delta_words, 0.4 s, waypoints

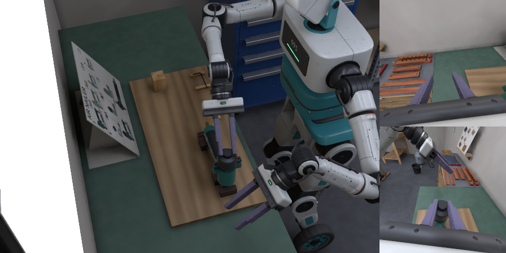R 81 1257 965, 8 59 -80, -100 0 -10, 31. L 89 1253 729, -73 64 -25, -33 0 94, 60. Base. Camera 1487, -2 76 65, 100 3 0

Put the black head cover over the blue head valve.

R down 11 close 31 L right 0 B500500500
